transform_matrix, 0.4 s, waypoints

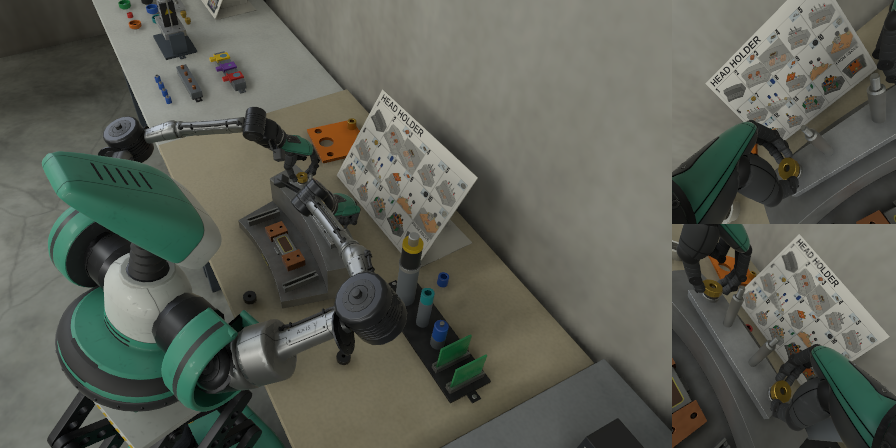R 527 -80 164, 0 0 -100, 100 8 0, 24, tips 15 28 124, 24 66 125, 6 68 125, -9 41 57, -21 40 52. L 602 114 165, 0 0 -100, -94 35 0, 24, tips 16 -26 124, 24 -65 125, 6 -66 125, -10 -41 57, -21 -40 52. Base. Camera -131 -701 1168, 49 46 -74, 68 -73 -1
right matrix: -0.079 0.997 -0.001 0.527 0.997 0.079 0.000 -0.080 0.000 -0.001 -1.000 0.164; gripper: 0.024; thumb: 0.015 0.028 0.124; index: 0.024 0.066 0.125; middle: 0.006 0.068 0.125; ring: -0.009 0.041 0.057; little: -0.021 0.040 0.052
left matrix: -0.351 -0.936 0.005 0.602 -0.936 0.351 0.002 0.114 -0.003 -0.004 -1.000 0.165; gripper: 0.024; thumb: 0.016 -0.026 0.124; index: 0.024 -0.065 0.125; middle: 0.006 -0.066 0.125; ring: -0.010 -0.041 0.057; little: -0.021 -0.040 0.052
base: 0.000 0.000 0.000

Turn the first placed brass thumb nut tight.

right matrix: 0.738 0.674 0.006 0.528 0.674 -0.738 -0.008 -0.080 -0.001 0.010 -1.000 0.163; gripper: 0.009; thumb: 0.016 0.044 0.119; index: 0.022 0.059 0.123; middle: 0.006 0.060 0.122; ring: -0.010 0.042 0.057; little: -0.021 0.042 0.051
left matrix: -0.956 -0.295 0.006 0.603 -0.295 0.956 -0.004 0.115 -0.005 -0.006 -1.000 0.165; gripper: 0.009; thumb: 0.014 -0.045 0.119; index: 0.023 -0.060 0.124; middle: 0.006 -0.059 0.123; ring: -0.010 -0.042 0.056; little: -0.021 -0.041 0.052
